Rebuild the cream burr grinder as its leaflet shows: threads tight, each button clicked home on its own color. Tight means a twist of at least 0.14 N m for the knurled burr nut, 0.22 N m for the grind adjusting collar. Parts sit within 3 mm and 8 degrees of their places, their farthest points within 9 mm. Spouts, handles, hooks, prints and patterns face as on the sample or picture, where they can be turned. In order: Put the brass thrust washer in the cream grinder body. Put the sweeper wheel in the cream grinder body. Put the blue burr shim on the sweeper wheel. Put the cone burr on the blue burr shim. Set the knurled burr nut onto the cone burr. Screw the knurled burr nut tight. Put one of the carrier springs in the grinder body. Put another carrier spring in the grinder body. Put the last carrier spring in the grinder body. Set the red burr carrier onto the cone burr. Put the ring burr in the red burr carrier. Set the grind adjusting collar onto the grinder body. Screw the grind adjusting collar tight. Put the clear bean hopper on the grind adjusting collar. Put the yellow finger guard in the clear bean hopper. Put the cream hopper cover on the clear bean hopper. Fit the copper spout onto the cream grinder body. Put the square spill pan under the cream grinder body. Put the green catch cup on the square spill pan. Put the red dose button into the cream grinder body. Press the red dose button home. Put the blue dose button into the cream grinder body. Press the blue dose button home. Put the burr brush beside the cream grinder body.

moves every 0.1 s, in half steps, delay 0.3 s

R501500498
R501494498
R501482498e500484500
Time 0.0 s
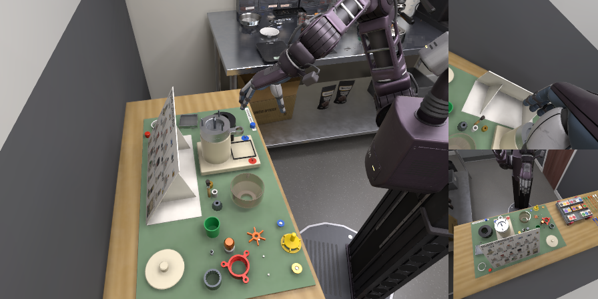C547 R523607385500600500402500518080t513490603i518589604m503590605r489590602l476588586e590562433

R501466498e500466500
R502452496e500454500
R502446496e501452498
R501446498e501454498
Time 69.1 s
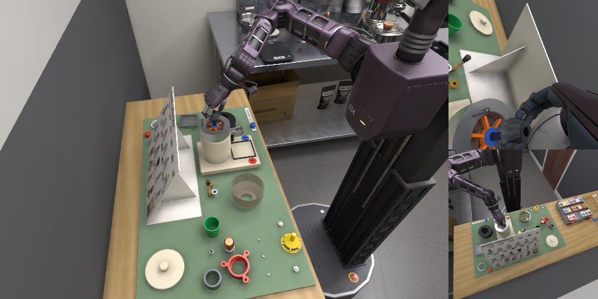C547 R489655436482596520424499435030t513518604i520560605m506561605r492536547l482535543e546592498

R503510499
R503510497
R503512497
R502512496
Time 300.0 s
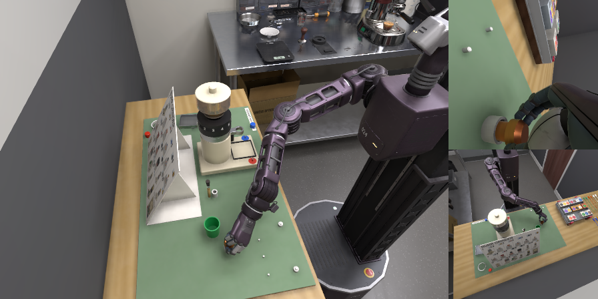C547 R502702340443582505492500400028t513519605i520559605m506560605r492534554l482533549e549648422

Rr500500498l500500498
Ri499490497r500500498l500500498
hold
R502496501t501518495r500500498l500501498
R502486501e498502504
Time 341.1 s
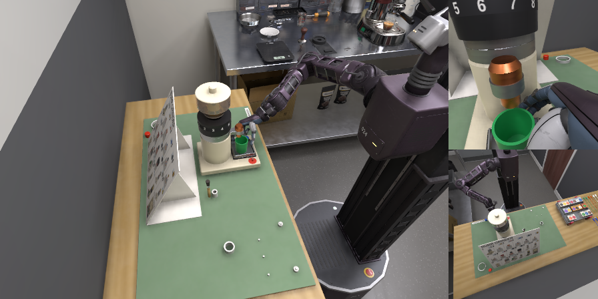C547 R514695443477571434406501533064t512501604i520578606m505578605r492534556l482533550e588654516

Rt501505500i500496500m500495500
hold
Rt500505500i500496500m500495500
Rt500505500i500496500m500495500
Rt500505500i500496500m500495500
Rt500504500i500495500m500495500
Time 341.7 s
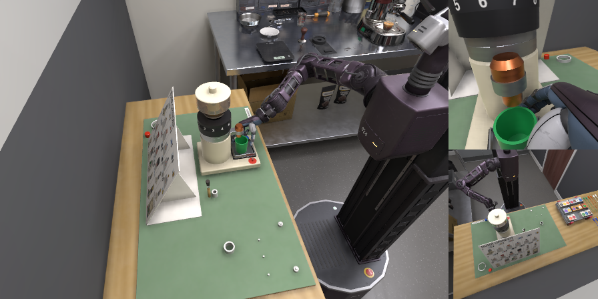C547 R514695442477571434406501533056t513505604i520574605m505574605r492534556l482533550e588654516

Rt500504500i500495500m500495500
Rt500499500i500495500m500499500
Rt500504500i499499500m500499500
Rt500509499i499498499m500497499r500500498l500500498
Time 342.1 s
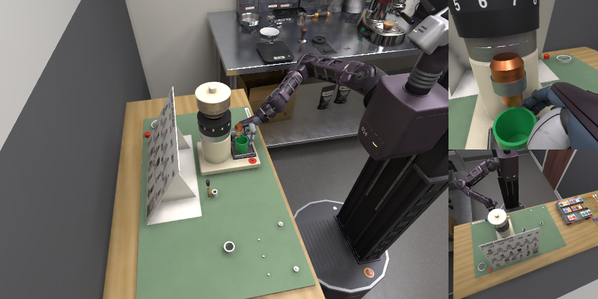C547 R514694442477571434406501533047t513509605i520569606m505568606r492534556l482533550e588654516

Rt501515499i499496500m500494499
Rt501513499r500500497
Rt501513499i500493500m500493499l501500498
Rm500492498r500500498
Rr500500498l500500498
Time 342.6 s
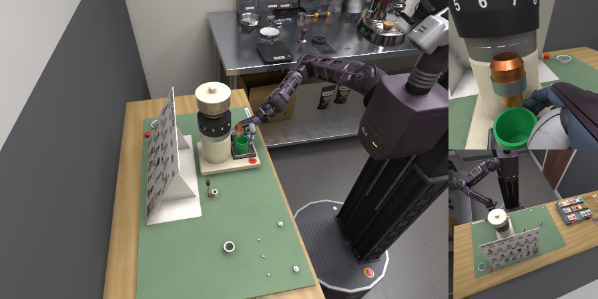C547 R514694442477571434406501533045t513511605i520569606m505568606r492534554l482533548e588654516

hold
Rr500500498l500500498
hold
R501498498m500493499r500500498l500501498
R501496498
hold
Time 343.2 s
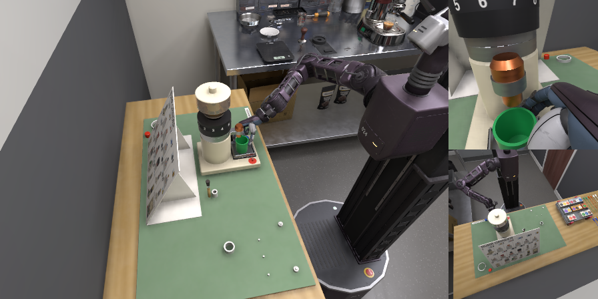C547 R514695442477571434406501533045t513510605i520568606m505567605r492534550l482533545e588654516

R502496501r500501499l500501499
R501500503
R500502500
R500504500r499501499
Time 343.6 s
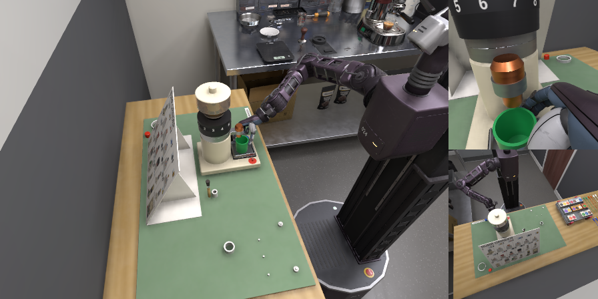C547 R514694443477571434406501533045t513510605i520568606m506567605r492534549l482534544e588654516

R501502498
hold
hold
Rt500507500i500497500m500497500
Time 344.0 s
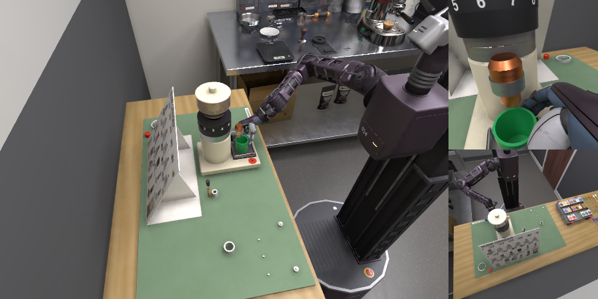C547 R514695443477571434406501533047t513509605i521569606m506568606r491535548l482535543e588654516

Rt500499500i500499500m500499500
Rt500498500i500502500m500502500
Rt500496500i500504500m500504500
Rt500492500i500510500m500511500r500500501l500500501
Ri500508500m500509500r500499504l500499503
Rr500499503
Rt500499500r500499505l501498504
R501498498i499500500
Rr500500504l501499503
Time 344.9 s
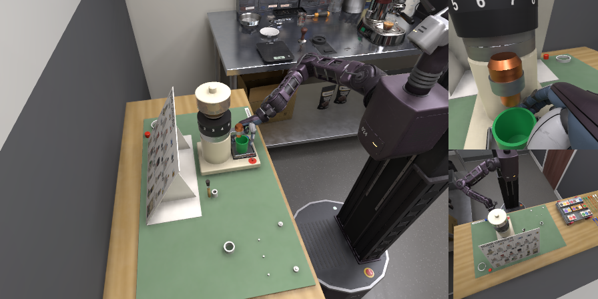C547 R514695443477571434406501533063t513501605i521578606m506577606r491534550l482534545e588654516

Rr500500502
R501498498
R501496498l500500501
hold
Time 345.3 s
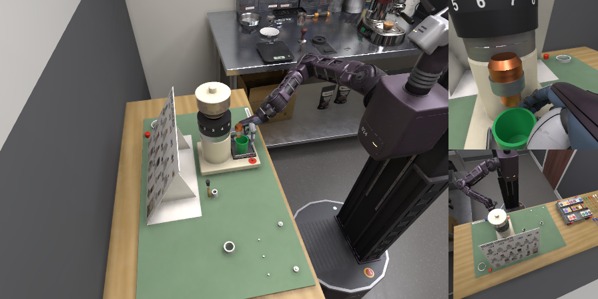C547 R514694443477571434406501533064t513501605i520578606m506578606r492534555l482532549e588654516

R503492503
R507482514
R511470526
R514464534
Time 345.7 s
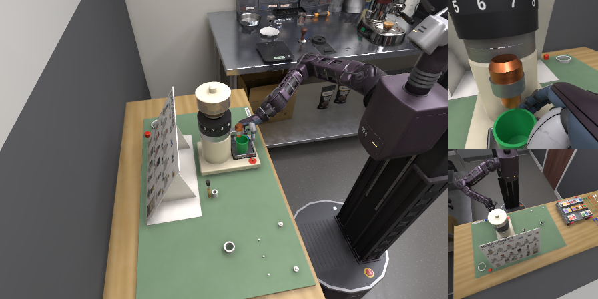C547 R514694443477571434406501533064t513501605i520578606m506578606r492534555l482532550e588653517

R512470529
R506484516
hold
hold
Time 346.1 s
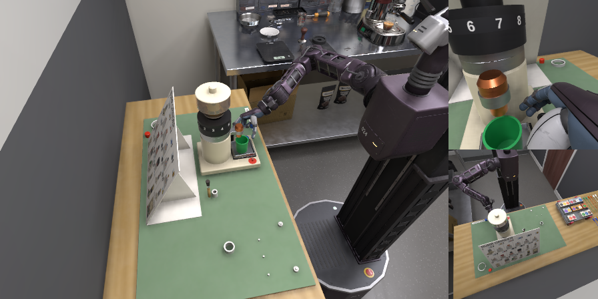C547 R517688449477571434406500533064t513501605i520578606m506578606r492534555l482532550e592645520

hold
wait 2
R486492518506498502500t500510500i500490500m500489500
R468484539510494502500
R451476559518490503500t500510499i500491499m500488499
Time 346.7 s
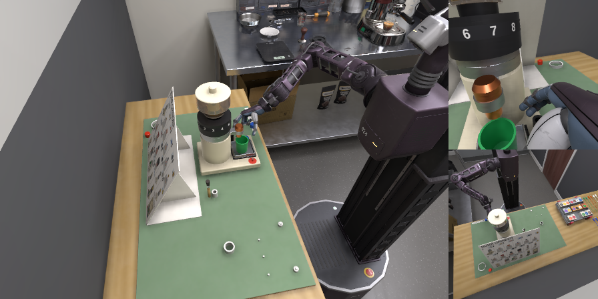C547 R517687450477571434406501533064t513501605i520578606m506578606r492534555l482532550e593644521

R440472570524488504500t500508499i500495499
R433470580531486504500t500503500i500495500m500495500
R434470583533482503500t500503500i500496500
R436472584535480504500t500501500i500499500m500499500
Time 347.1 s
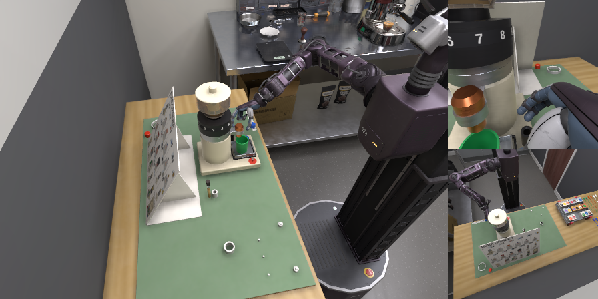C547 R510684459479576439404496528042t513512604i520567605m506566605r492534555l482532550e592641521

R437476582534480506500t500507499i500497499m500497499r500500499l500501499
R439480583536482507500t500501500i500499500m500499500r500500501l500501500
R442482584537482505500t500505500i500497500m500497500r500500499l500500499
R445486588537482505500t500498501i500500501m500501501r500500501l500500501
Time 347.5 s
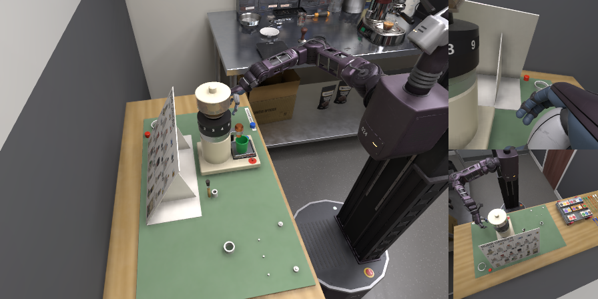C547 R495678479483589457402488513034t513516604i520563605m506562605r492534555l482533550e588641519

R448490591534482506500
R455496590531484504500m500502500
R465502581524488504500t500499500
R477508564518492503500
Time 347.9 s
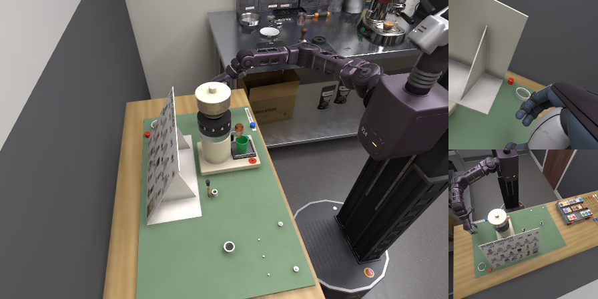C547 R484676495484596475401484499031t513518605i520562605m506561605r492534555l482533550e579643514

R487510547512494503500
R494504524508496501500
R499500508
hold
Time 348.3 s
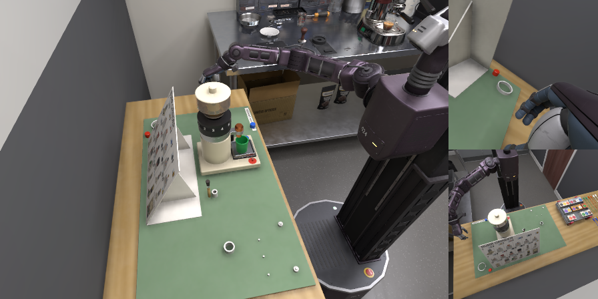C547 R478677511484598488402482489033t513516605i520562606m506562605r492534556l482533550e572644509

hold
hold
B500498502
B500493507
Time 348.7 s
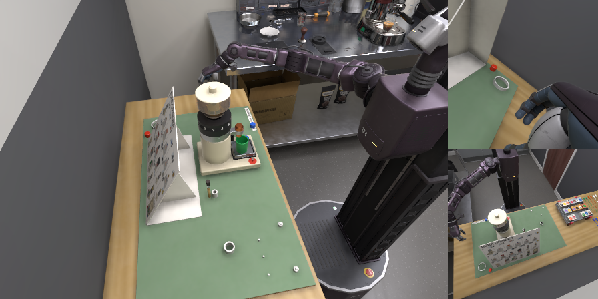C547 R477677513484598490402482487033t513516605i520562606m506562605r492534556l482533550e571644508

B499485515
B499476523
B499467531
B499460538
B499454544
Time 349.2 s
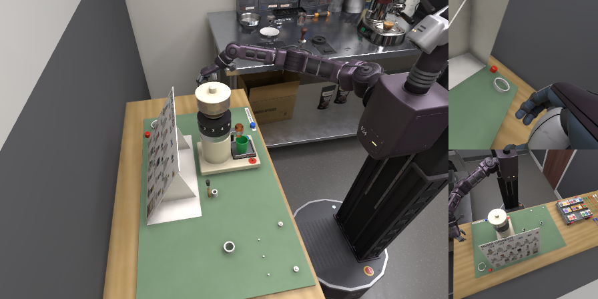C547 R474677512484598490403482484033t513516605i520562606m506562605r492534556l482533550e567644511

B500449549
B500445552
B500442555
B500440558
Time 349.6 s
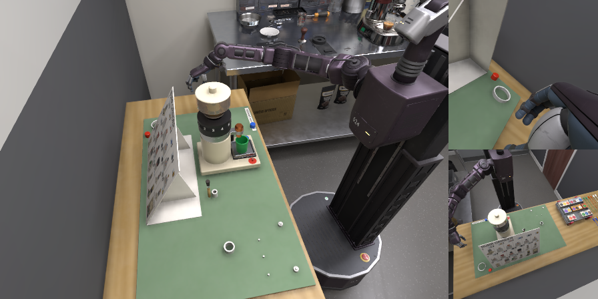C547 R460677509485598488405482473033t513516605i520562606m506562605r492534556l482533550e552644519

B500439559
B500439558
B500441556
B499445553
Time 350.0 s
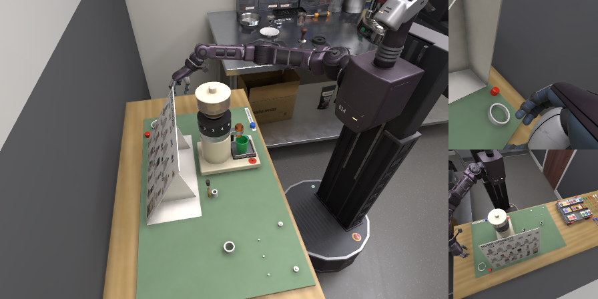C547 R442677502487598486411482458033t513516605i520562606m506562605r492534556l482533550e530644526

B499449549
B499454545
B500460539
B499467532
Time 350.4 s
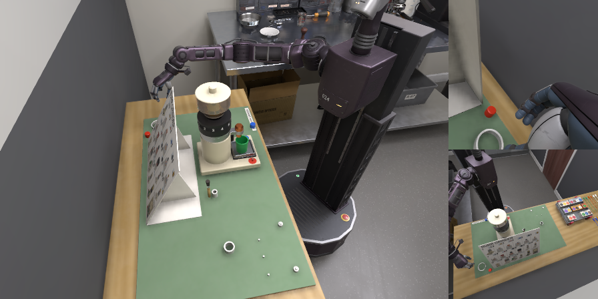C547 R425678492490598484419482444033t513516605i520562606m506562605r492534556l482533550e509644530

B499474525
B499482517
B500491509
hold
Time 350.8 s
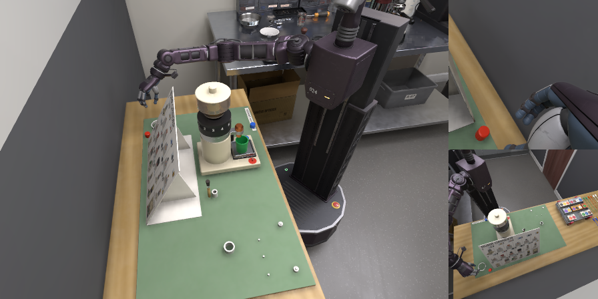C547 R414678483492598483425482436033t513516605i520562606m506562605r492534556l482533550e495644531

hold
hold
hold
R500502500502500501500
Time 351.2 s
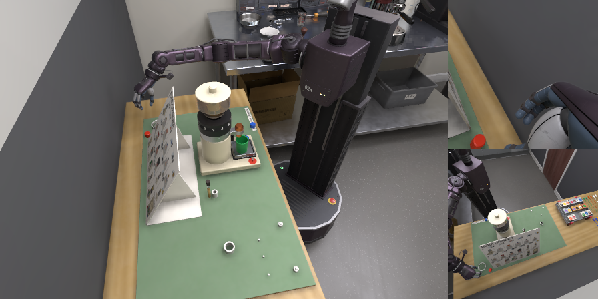C547 R413677481492598483427482434033t513516605i520562606m506562605r492534556l482533550e493644530

R497516486508494508500
R495532472513488514500
R493542466518484519500
R491546466522484520500
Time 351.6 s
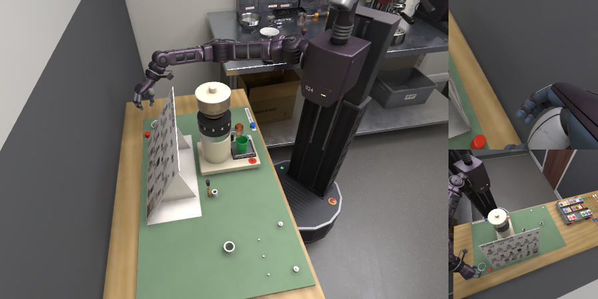C547 R412678481491598484427483434033t513516605i520562606m506562605r492534556l482533550e493645529

R492548468524482521500
R495550472524482521500
R499546482517488516500
R501538492509494508500
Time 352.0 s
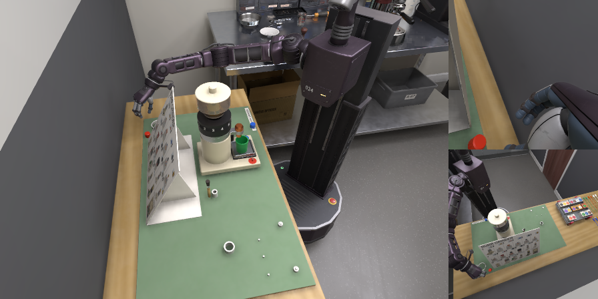C547 R410687474480598495437483424033t513516605i520562606m506562605r492534556l482533550e492648522

R503522499503498503500
R502510501
hold
R503498499
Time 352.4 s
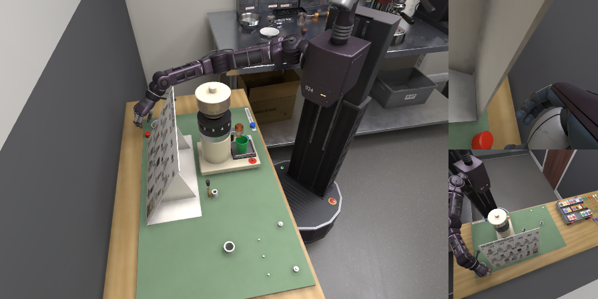C547 R409695472472596503444486418033t513516605i520562606m506562605r492534556l482533550e492651518

hold
hold
hold
hold
hold
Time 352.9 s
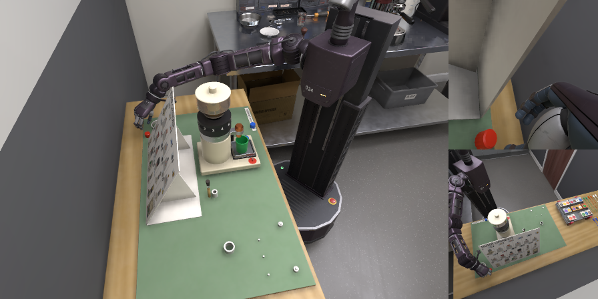C547 R408696472471596503445486418033t513516605i520562606m506562605r492534556l482533550e492652518

R504496500
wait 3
R504520500
R504540500
R503554499
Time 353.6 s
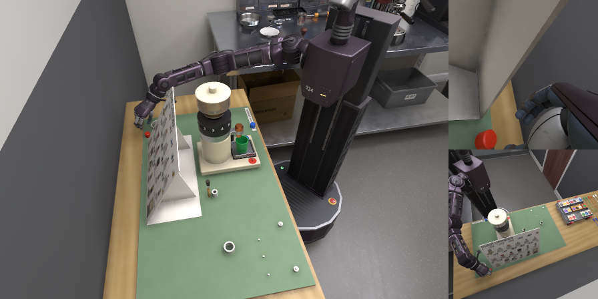C547 R409696472471596503445486418033t513516605i520562606m506562605r492534556l482533550e492652518

R503552499
R504544500
R504530500
R504516500
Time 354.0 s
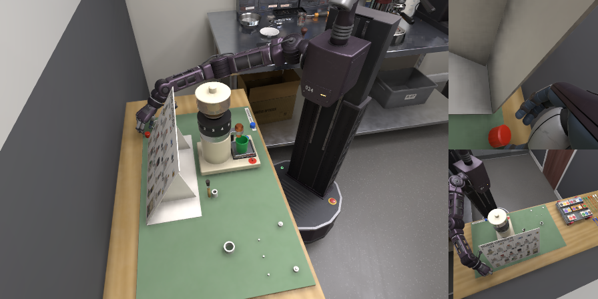C547 R409706472471596503445486418033t513516605i520562606m506562605r492534556l482533550e493656515

hold
hold
hold
R502484501
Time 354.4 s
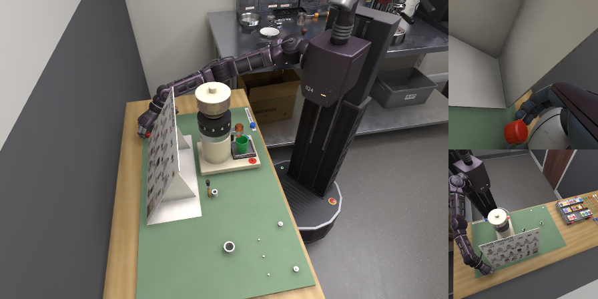C547 R409710472471596503444486418033t512517605i520562606m506562605r492534556l482533550e494657513

R503470499
R503460499
R503458499
R503458499
R502462501
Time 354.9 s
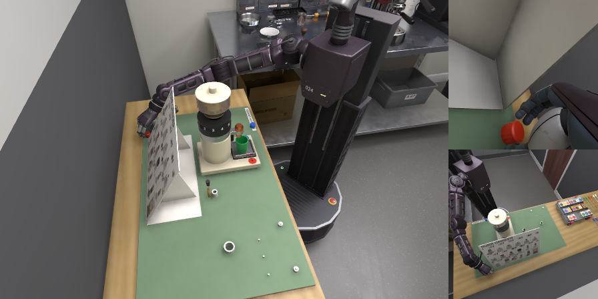C547 R409707472471596503444486418033t513516605i520562606m506562605r492534556l482533550e493656515

R502476501
hold
R504498500
hold
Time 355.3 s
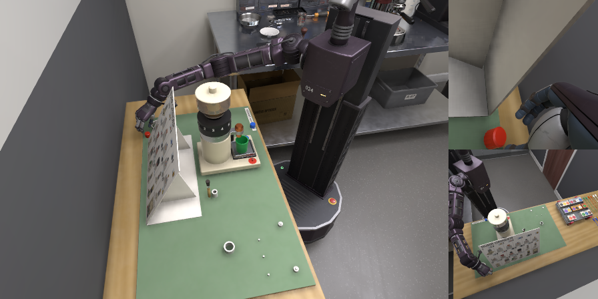C547 R409699471471596503445486418033t513516605i520562606m506562605r492534556l482533550e493653517

hold
hold
R503524499505500498500
R503548499509500495500
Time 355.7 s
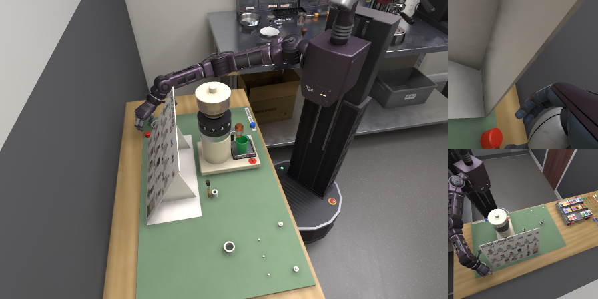C547 R409699472471596503444486418033t513516605i520562606m506562605r492534556l482533550e493653518

R503554497508500497500
R503542497
R504524500
R504506502500500500500
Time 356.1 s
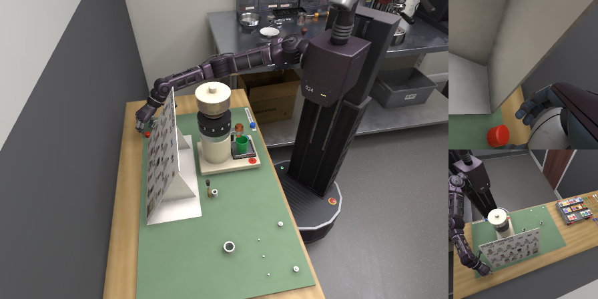C547 R409705472473596507444490418033t513516605i520562606m506562605r492534556l482533550e493655512

R504498502
hold
hold
Rt500506500i500494500m500495500
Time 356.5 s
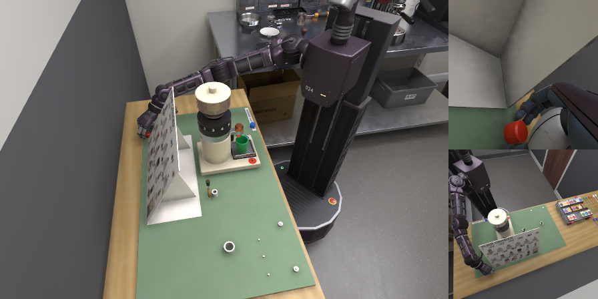C547 R409710472473596508444491417033t513516605i520562606m506562605r492534556l482533550e493656510

hold
Rt500506500i500493500m500495500
Rt500505500i500493500m500495500
Rt500505500i500493500m500495500
Rt500500499i500499499m500495500
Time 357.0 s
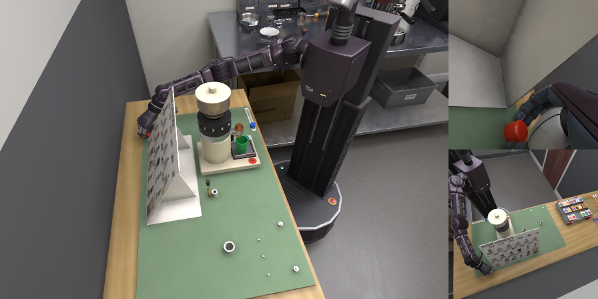C547 R409710472473596508444491417024t513521605i520557606m506558605r492534556l482533550e493656510

Rt500505498i500496498m500499499
Rt501510497i499494498m499498498r500500498l501500498
Rt501514497i499493498m499497498
Rr500500497
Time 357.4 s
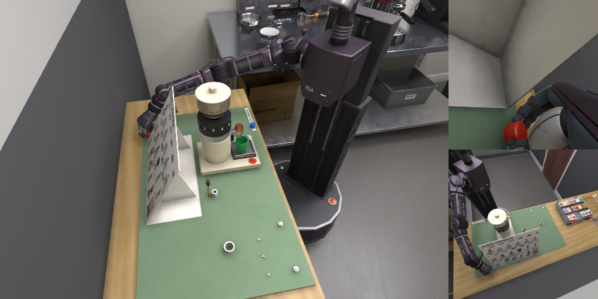C547 R409710471473596508444491417020t512521605i520554606m506554606r492534556l482533550e493656510

Ri499493498l501500498
Rt502511497m500495498r500500498
Ri499492498r500500498l500500498
hold
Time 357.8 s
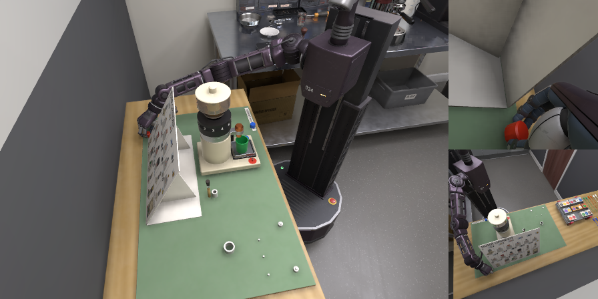C547 R409710472473596508444491417018t512524604i520554606m505555605r492534553l482533548e493656510

Rt501512497i498492498r500500498l500500498
R503494499r500500498
R504482500r500500498l500501498
R506466502t502513497r500501498
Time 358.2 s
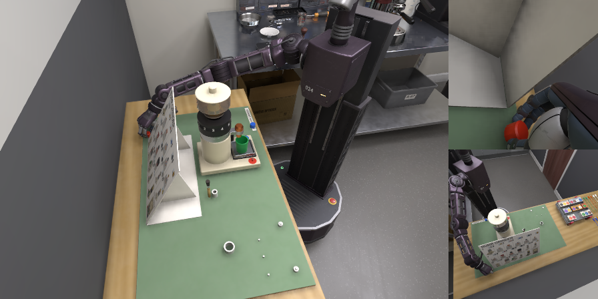C547 R409710472473596508444491417018t513524604i521553606m505555605r492533551l482533546e493656510

R515454515e497480558
R531448530500498500500
R552450552500496500500r500501499l500501499
R569456567500494500500
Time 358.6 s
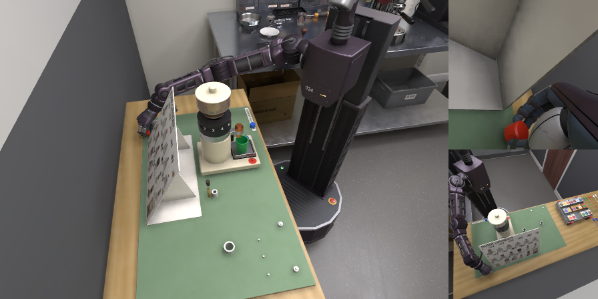C547 R409706472473596508444491417018t512524605i520553606m505555605r492534549l482534544e493654515

R581462565498494499500
R586464554498494499500
R587466526499494497500r500501499
R584468497501494498500
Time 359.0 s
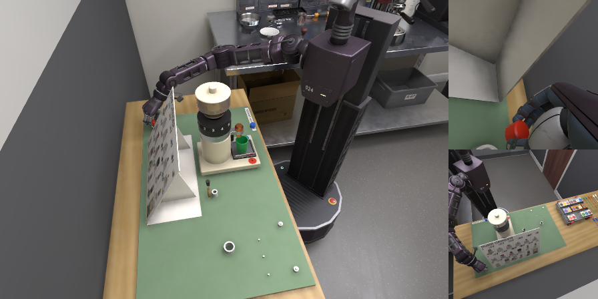C547 R419697482473596507447491416017t513524605i520553606m505555605r492535548l482535543e498648540

R581472463501494498500
R581474439500494500500
R573482431498494499500
R562492435500494500500
